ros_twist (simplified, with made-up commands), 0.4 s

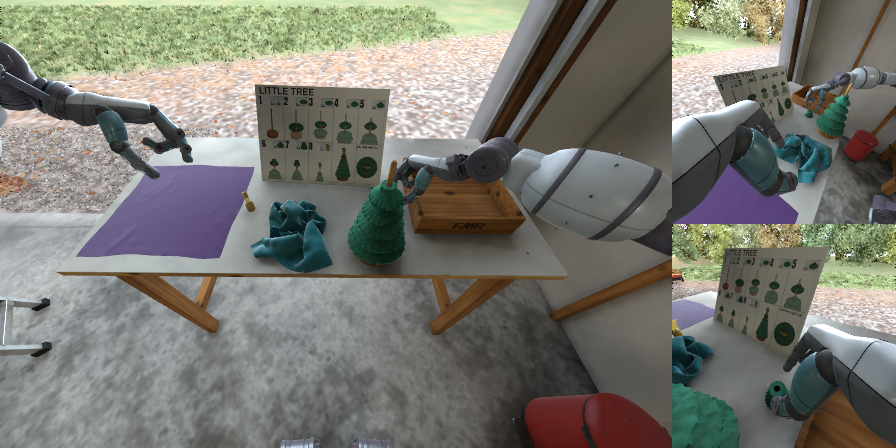R 727 -186 73, -12 50 -86, 97 25 1, 31, tips 21 22 153, 22 93 154, 8 54 93. L 628 355 259, -42 -48 -77, -75 66 1, 31, tips 21 -22 153, 22 -94 155, 9 -54 93. Base. Head 0 52. Camera 218 0 565, 62 0 -78, 0 -100 0

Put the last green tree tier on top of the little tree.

right_twist: {linear: {x: -0.012, y: 0.021, z: -0.051}, angular: {x: 0.00, y: 0.00, z: 0.00}}
right_gripper: {position: 0.031}
right_thumb: {thumb_x: 0.000, thumb_y: 0.000, thumb_z: 0.000}
right_index: {index_x: 0.000, index_y: 0.000, index_z: 0.000}
right_middle: {middle_x: 0.000, middle_y: 0.000, middle_z: 0.000}
left_twist: {linear: {x: 0.000, y: 0.000, z: 0.000}, angular: {x: 0.00, y: 0.00, z: 0.00}}
left_gripper: {position: 0.031}
left_thumb: {thumb_x: 0.000, thumb_y: 0.000, thumb_z: 0.000}
left_index: {index_x: 0.000, index_y: 0.000, index_z: 0.000}
left_middle: {middle_x: 0.000, middle_y: 0.000, middle_z: 0.000}
cmd_vel: {linear: {x: 0.000, y: 0.000}, angular: {z: 0.000}}
head: {pan: 0.00, tilt: 0.00}
